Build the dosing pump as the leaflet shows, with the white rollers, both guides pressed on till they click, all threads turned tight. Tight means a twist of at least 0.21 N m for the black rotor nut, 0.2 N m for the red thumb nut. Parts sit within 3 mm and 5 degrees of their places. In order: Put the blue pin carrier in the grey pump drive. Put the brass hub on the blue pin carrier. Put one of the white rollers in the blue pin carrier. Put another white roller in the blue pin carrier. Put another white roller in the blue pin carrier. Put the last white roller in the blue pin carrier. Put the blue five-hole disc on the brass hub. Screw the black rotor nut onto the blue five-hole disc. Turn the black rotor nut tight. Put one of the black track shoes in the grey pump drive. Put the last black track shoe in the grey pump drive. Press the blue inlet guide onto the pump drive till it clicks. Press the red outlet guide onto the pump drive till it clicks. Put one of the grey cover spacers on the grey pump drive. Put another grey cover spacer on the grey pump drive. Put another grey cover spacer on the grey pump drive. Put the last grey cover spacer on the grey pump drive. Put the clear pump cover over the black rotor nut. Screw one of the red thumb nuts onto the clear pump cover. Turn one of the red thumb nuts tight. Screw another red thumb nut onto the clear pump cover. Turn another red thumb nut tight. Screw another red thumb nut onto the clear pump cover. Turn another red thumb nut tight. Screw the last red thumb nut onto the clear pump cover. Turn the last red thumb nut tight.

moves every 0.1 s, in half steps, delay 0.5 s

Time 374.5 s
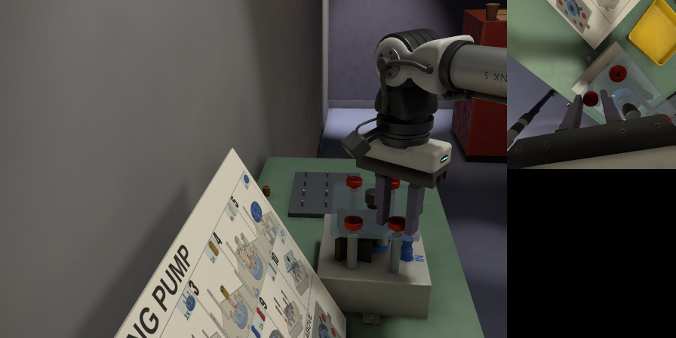C524 R544592402500600501421500561032e598533328

hold
R500500500500500500467
hold
hold
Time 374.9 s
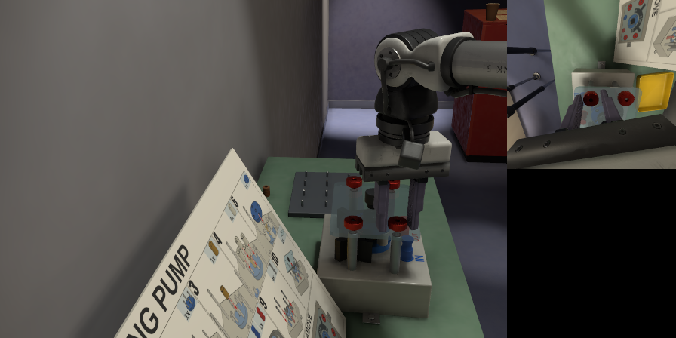C524 R544592402500600500401500485032e599527330

hold
R500500500
hold
hold
hold
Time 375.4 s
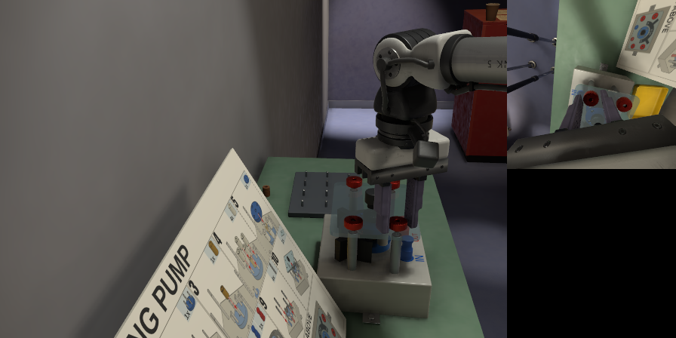C524 R544592402500600500404500474032e600526331

R500500500501546502500e493530489
R500500500501594502500
R498500501500612500500
R498500501501612502500
R498500499501612502500
R496500499500614500500e485550490
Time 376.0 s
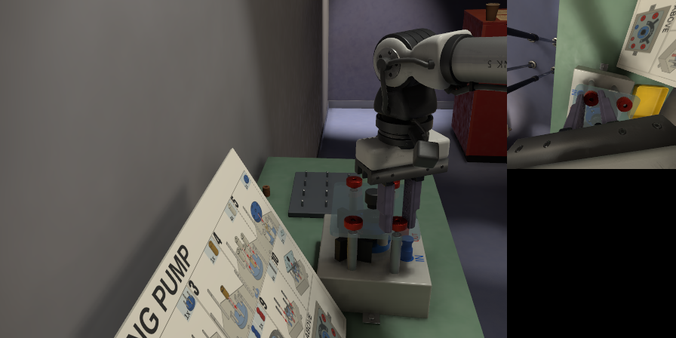C524 R544592402500600500403501474024e600526331

R496500501501614502500
R496500501502612501500
R496500501502612501500
R496500501502614501500e498516499
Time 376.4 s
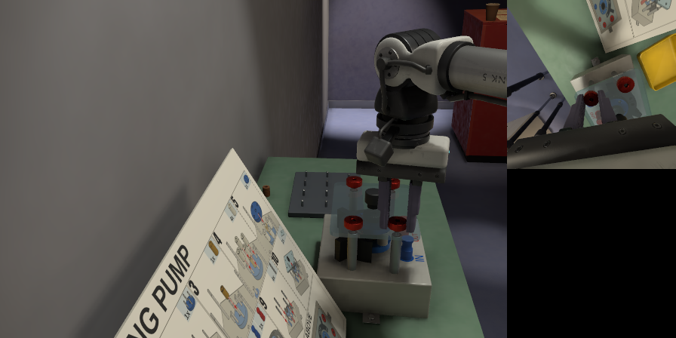C524 R545592402500600500411500546024e597535328

R494498502502614501500
R494498502502612501500e498514499
R495498504502612499500e500496500
R495498504502614499500
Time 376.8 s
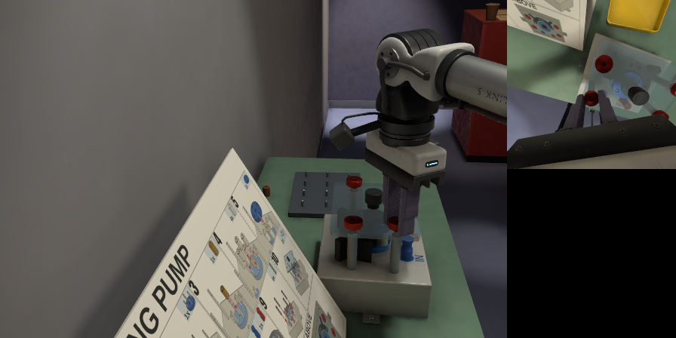C524 R545592402501600500475500597024e594545326

R495498504502614501500e504492499
R497498503502612501500
R497498505502612499500e500494500
R497498505502614499500e499494502
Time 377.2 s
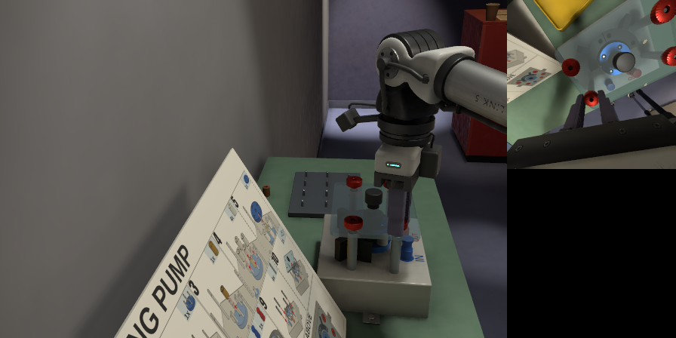C524 R545592402500600500547500589024e593549326

R497498505502614499500
R499498504502614499500e500500500
R499498504502614499500e500498500
R499498504500612500500e499492502
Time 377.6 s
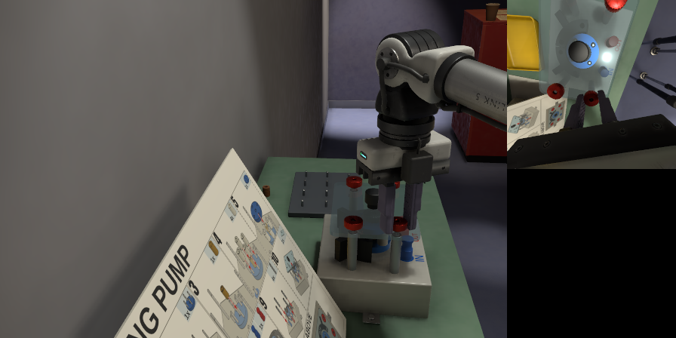C524 R545592402500600500599500515024e593548326

R499498504500612500500e500496500
R501498502500614500500e497502503
R501498502500614500500e501494502
R501498502500614500500
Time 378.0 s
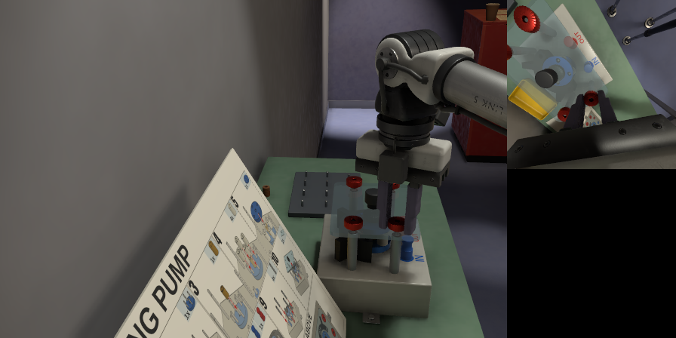C524 R544592402500600500577500436024e593548326

R501498502500612500500
R501498502500606500510
R500498500500568500509
hold
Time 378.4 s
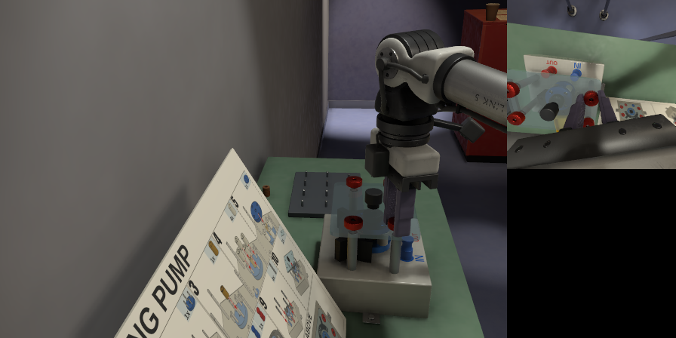C524 R544593402500600500505500400024e593548326

hold
hold
hold
hold
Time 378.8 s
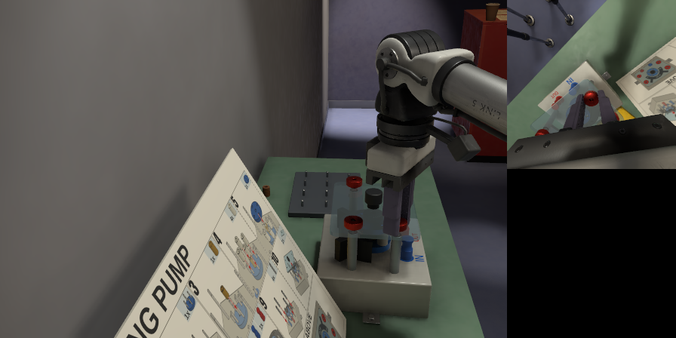C524 R544593402500600500430500428024e591553326

hold
R500500500500454500500e506478500
R500500500500408500500
R500500500500388500500
R500500500500388500500
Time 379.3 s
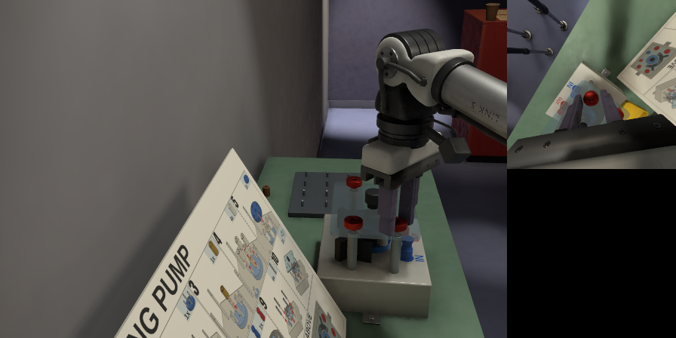C524 R544592402500600500423500436033e591554326

R500500500500388500500e515454502
R501500502502388499500
R500500500502386499500
R500500500500386500500
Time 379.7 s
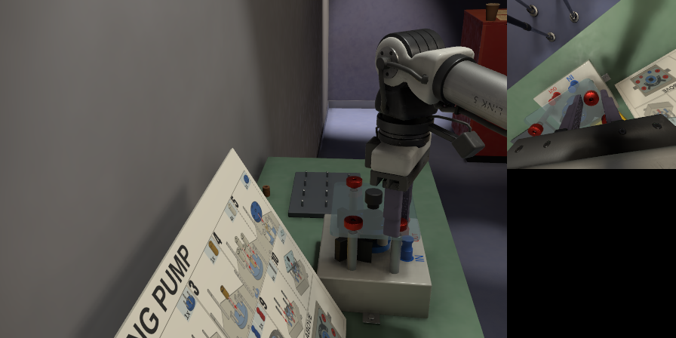C524 R544592402500600500457500410033e592550326

R500500500500388500500
R502498499500388500500e507480504
R502498499500386500500
R500500500500386500500e498502501
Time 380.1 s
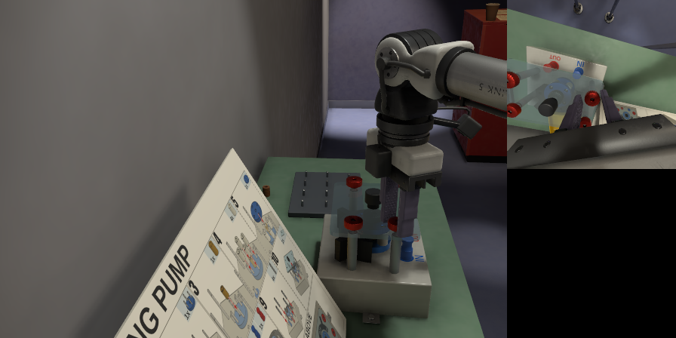C524 R544592402500600500538500407033e595541327

R500500500500388500500e498502501
R498502501502388499500e499510496
R500500500500386500500e504496499
R500500500500386500500e499504498
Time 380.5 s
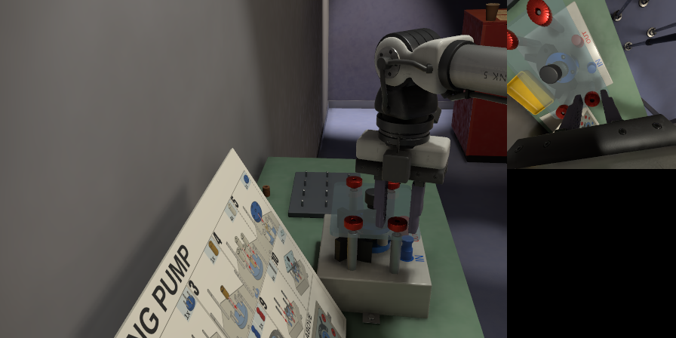C524 R544592402500600500594500466033e597533328

R500500500498388501500e502496499
R500500500500388500500e499504498
R500500500500386500500e502496501
R500500500500386500500e499504498
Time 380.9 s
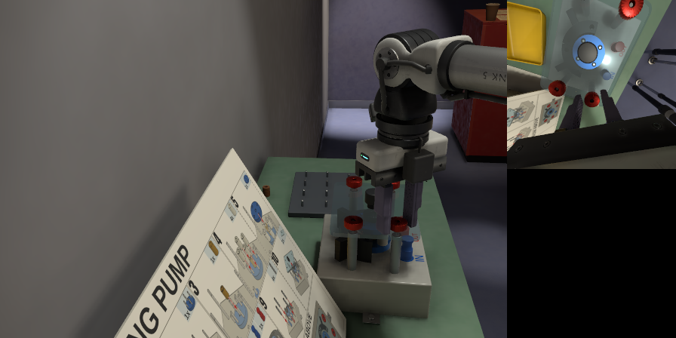C524 R544592402500600500593500538033e597533328

R500500500498388501500e501496502
R500500500500388500500e498504501
R500500500500386500500e502496501
R500500500500386500500e499504498
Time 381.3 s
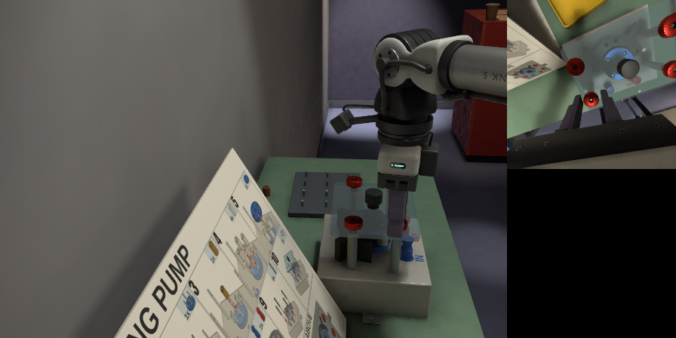C524 R544592402500600501524499597033e597533328

R500500500498388501500e501494502
R500500500500388500500e499504498
R500500500500386500500e502494501
R500500500500394500500
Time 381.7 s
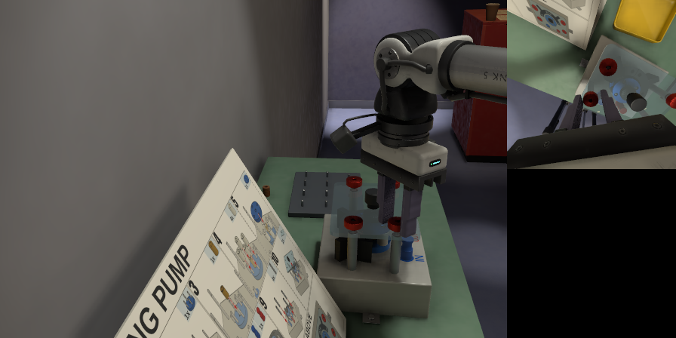C524 R544592402500600501444500583033e597533328

R500500500500434500500
R501500502500476500500
R500500500
R500500500500500500467
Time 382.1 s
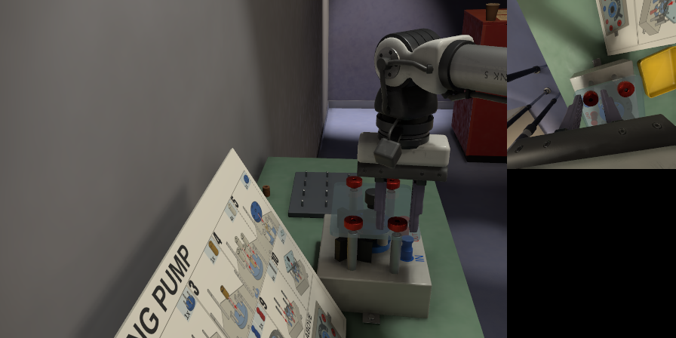C524 R544592402500600501401500514033e598533328

hold
hold
hold
hold
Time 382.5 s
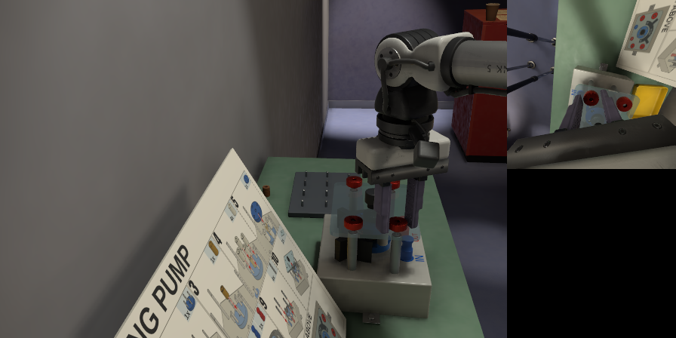C524 R544592402500600500403500474033e599529329

hold
R500500500500546500500
R500500500500594500500e484546488
R498500501500612500500
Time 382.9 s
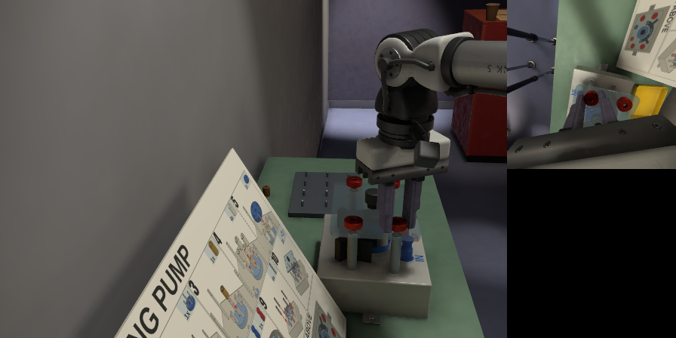C524 R544592402500600500403500474024e599529329

R498500499500612500500
R498500499500612500500
R496500499500614500500e484548494
R496498499500614500500
R496498501500614500500
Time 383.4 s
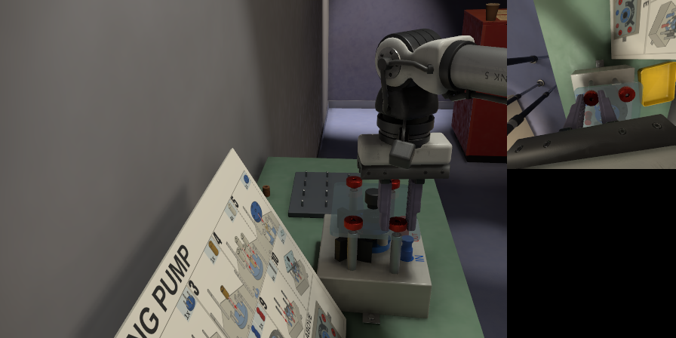C524 R545592402500600500402500517024e598533328

R496498501500612500500e494512500
R494498502501612502500e498502501
R494498502501614502500e496508501
R494498502501614502500e500500500
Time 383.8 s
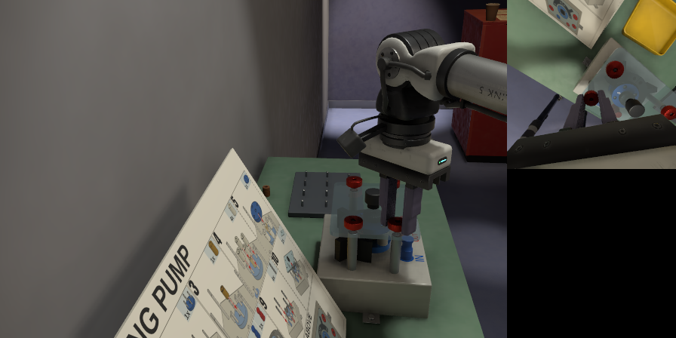C524 R545592402500600500438500579024e595543326

R495498504501614502500
R495498504502614499500e499492502
R495498504502614499500e500496500
R497498503502612501500e504496499
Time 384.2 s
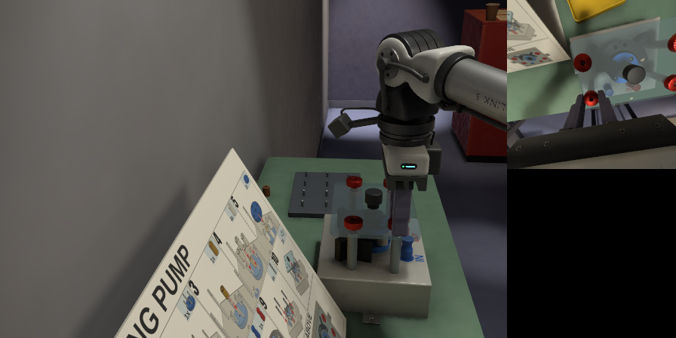C524 R545592402501600500527500596024e593547326

R497498505502614501500e501494502
R497498505502614501500
R497498505502614499500e498500501
R499498504500614500500
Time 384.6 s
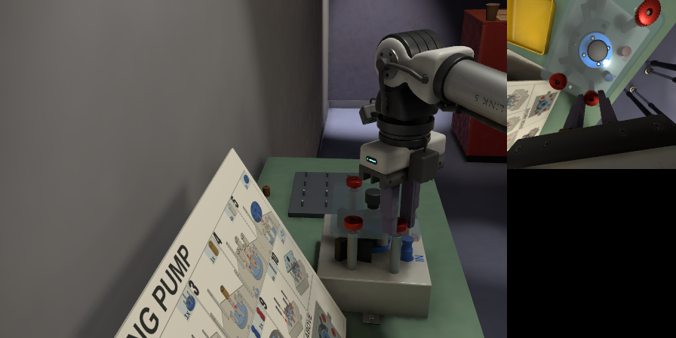C524 R545592402501600500590499544024e593548326

R499498504500614500500e500494500
R499498504502614499500e501492502
R499498504502612499500e497500503
R499498502500614500500e500498500
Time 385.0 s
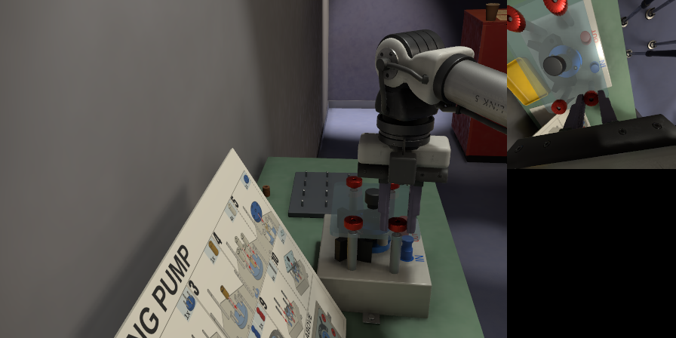C524 R544593402500600500593500464024e593548326

R501498502500614500500e498504501
R501498502500614500500
R501498502500612500500
R501498502500606500510
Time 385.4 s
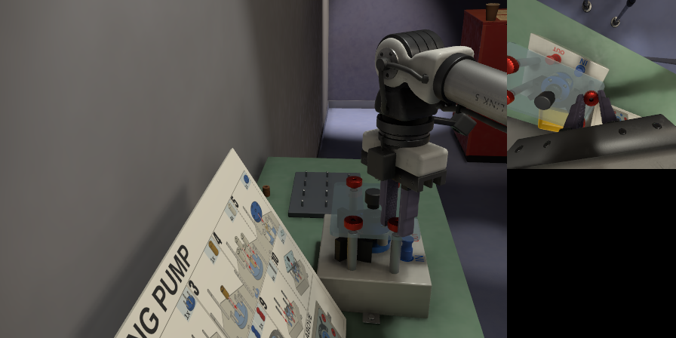C524 R544593402500600500545500411024e593548326

R500498500500566500508
R500498500500524500500
R500498500
hold
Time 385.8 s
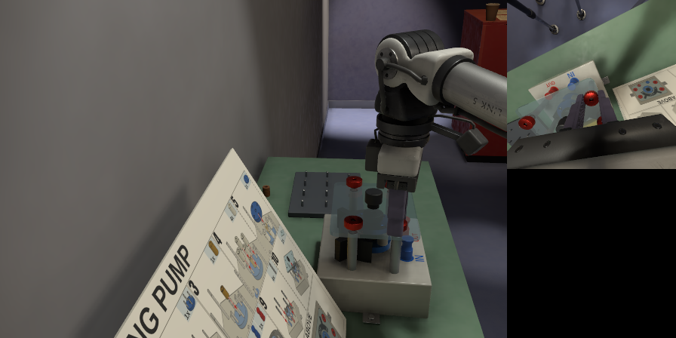C524 R544593402500600500454500411024e592550326

hold
R500500500
hold
hold
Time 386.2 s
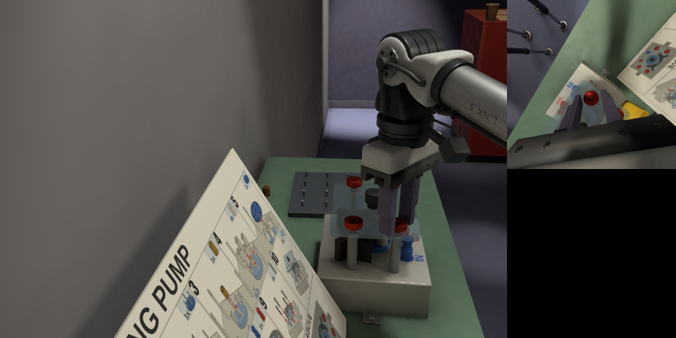C524 R544592402500600500423500436034e590555326

R500500500500454500500
R500500500500408500500
R500500500500390500500e514458498
R500500500500388500500
R500500500500386500500
R500500500502386499500
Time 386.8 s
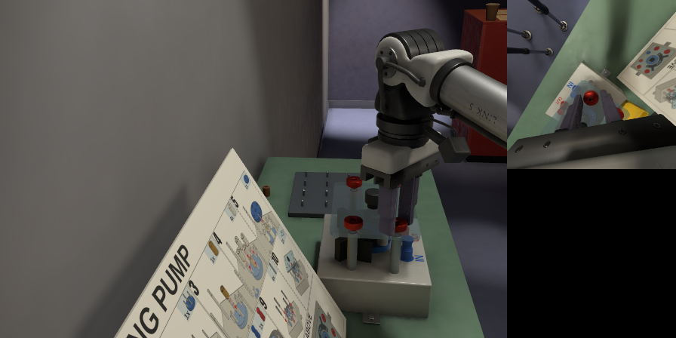C524 R544592402500600500426500433032e590555327

R500500500502388499500
R500500500500388500500e516452506
R502498499500386500500
R502500499500386500500
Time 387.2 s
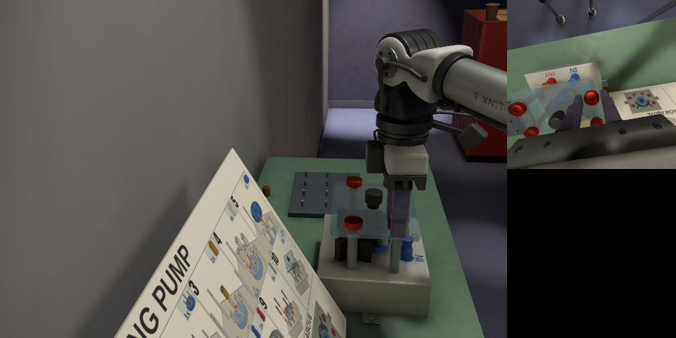C524 R544592402500600500497500400032e593547326

R500500500500388500500e505484503
R500500500500388500500e502492501
R500500500500388500500e499504498
R500500500500386500500e502496501
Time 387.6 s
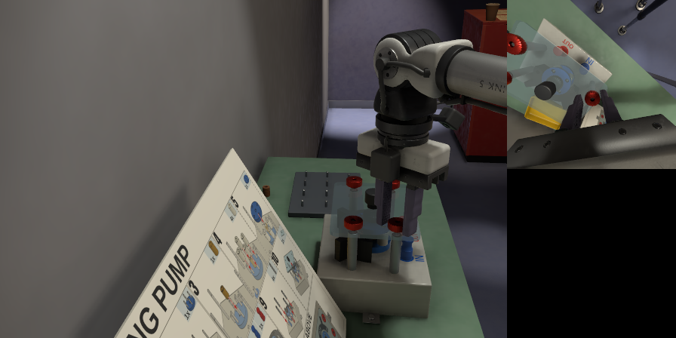C524 R544592402500600500572500431032e596538327

R498500501500386500500e499506498
R500500500500388500500e502496501
R500500500500388500500e499504498
R502500499500386500500e501496502
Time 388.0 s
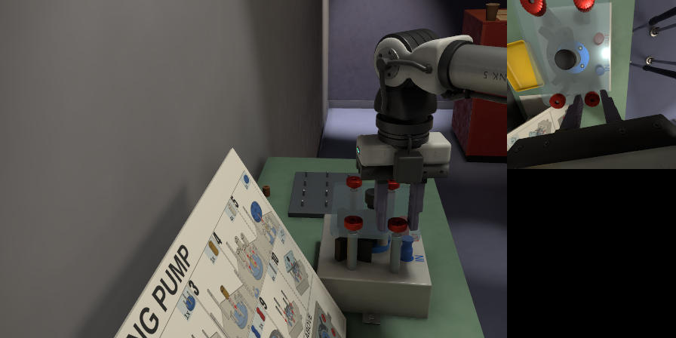C524 R544592402500600500600500507032e597533328

R500500500500386500500e499504498
R500500500498388501500e501494502
R500500500498388501500e498504499
R500500500500386500500e501496502
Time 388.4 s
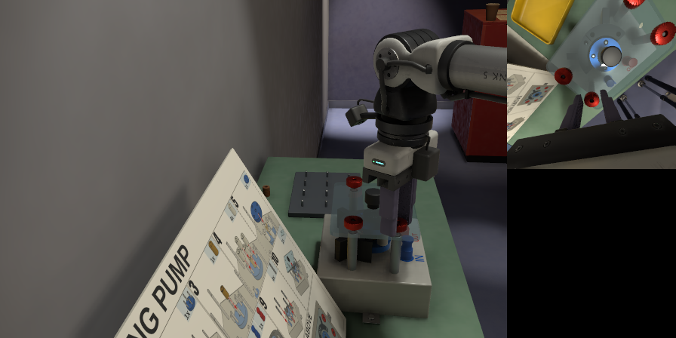C524 R544592402500600500562500579032e598533328

R500500500500386500500e499506498
R500500500500388500500e501496502
R501500502500388500500e499504498
R500500500500386500500e502494501
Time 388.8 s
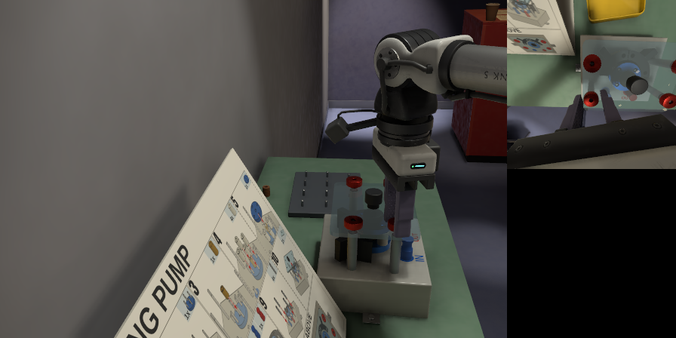C524 R544592402500600500483500599032e598532328

R500500500500386500500
R500500500500394500500
R500500500500434500500
R500500500500476500500
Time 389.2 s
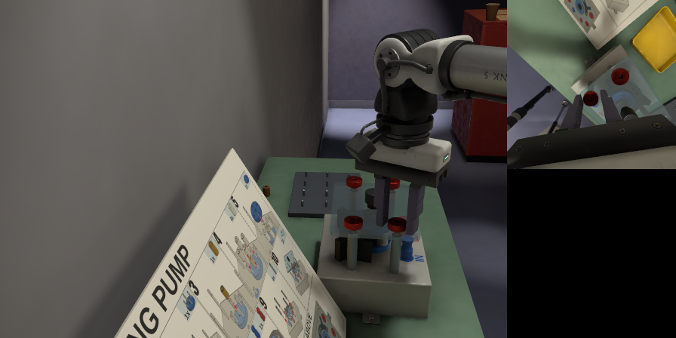C524 R544592402500600500415500553032e598533328

R500500500
R500500500500500500467
hold
hold
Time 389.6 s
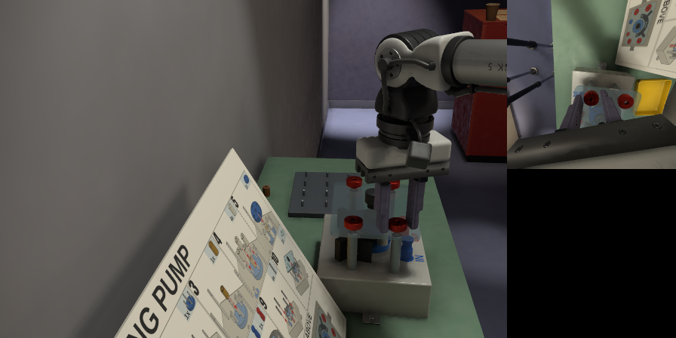C524 R544592402500600500402500478032e599527330

hold
hold
hold
hold
hold
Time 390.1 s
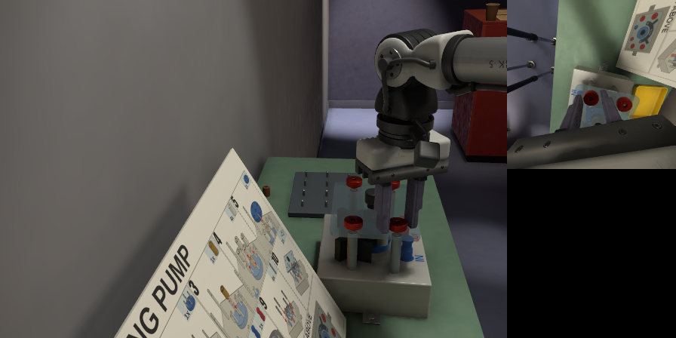C524 R544592402500600500404500474032e600526330

R500500500500544500500e490526492
R500500500500588500500
R498500501500606500500
R498500501500606500500
R498500501500608500500e483548492
R498498501500608500500
